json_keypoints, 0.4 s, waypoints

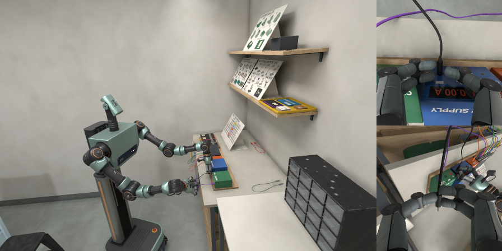R 643 -5 952, 22 80 -56, -54 58 62, 3, tips 0 -12 129, 12 8 130, -12 8 131. L 654 278 878, 4 0 -100, -37 93 -2, 14, tips 0 17 130, 12 -13 131, -12 -15 132. Base. Camera 1035 -1017 1800, -35 87 -35, 93 35 -8
{"right": {"points": [616.2, -100.9, 1018.6, 649.1, -11.3, 944.9, 636.9, 1.8, 958.9], "thumb": [0.0, -11.5, 129.2], "index": [11.5, 8.2, 130.3], "middle": [-11.5, 8.5, 130.7]}, "left": {"points": [649.4, 278.0, 998.4, 647.9, 293.8, 878.2, 660.8, 262.0, 878.8], "thumb": [0.0, 17.2, 130.0], "index": [11.5, -13.4, 130.7], "middle": [-11.5, -14.9, 131.7]}, "base": [0.0, 0.0, 0.000]}

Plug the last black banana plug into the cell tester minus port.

{"right": {"points": [609.8, -98.6, 1023.1, 645.6, -8.9, 951.2, 633.8, 2.7, 962.5], "thumb": [0.0, -0.8, 122.6], "index": [11.5, -0.2, 125.4], "middle": [-11.5, -1.1, 124.9]}, "left": {"points": [650.3, 269.1, 1057.5, 646.7, 288.6, 937.6, 661.1, 253.0, 937.5], "thumb": [0.0, 18.9, 129.2], "index": [11.5, -17.3, 130.8], "middle": [-11.5, -17.6, 131.0]}, "base": [-0.3, -0.2, 0.001]}
